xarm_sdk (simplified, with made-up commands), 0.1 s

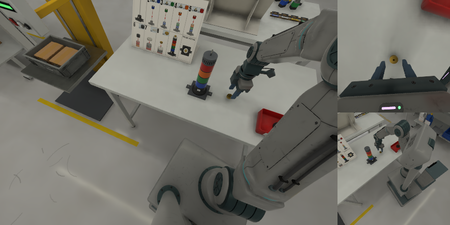R 476 128 829, 1 1 -100, -87 -49 -1, 48. Base. Head 33 63. Camera -23 185 1363, 38 25 -89, 54 -84 0
arm.set_servo_cartesian([476.4, 128.1, 828.8, -179.6, 0.2, -60.8])
arm.set_gripper_position(369)
base.move(0.0, 0.0, 0.0)
head.move(32.9, 62.8)

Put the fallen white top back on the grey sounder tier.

arm.set_servo_cartesian([476.3, 128.1, 805.5, -179.7, 0.2, -60.8])
